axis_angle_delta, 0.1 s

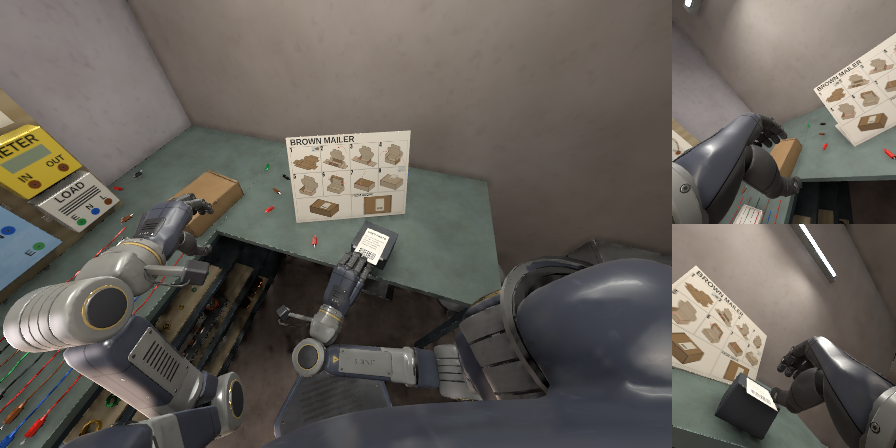R 361 -145 133, 62 -61 -49, 37 -33 87, 25, tips 15 27 125, 21 66 125, 4 67 125, -12 67 122, -28 70 109. L 439 152 304, 46 -16 -87, -86 15 -48, 63, tips 15 -8 124, 21 -86 125, 4 -86 125, -12 -86 122, -27 -88 109. Base. Head -17 52. Camera 103 -21 670, 59 -18 -79, -29 -96 0

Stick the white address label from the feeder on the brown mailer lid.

right position: -1.0 -0.3 -1.1; rotation: -0.47 -0.76 -0.45 2.2; gripper: 2.5; thumb: 0.0 0.0 -0.1; ring: 0.0 0.0 0.0; little: 0.0 0.0 0.0
left position: 0.0 0.0 0.0; rotation: 0.40 0.91 -0.08 0.1; gripper: 6.3; thumb: 0.0 0.0 0.0; index: 0.0 0.0 0.0; middle: 0.0 0.0 0.0; ring: 0.0 0.1 0.0
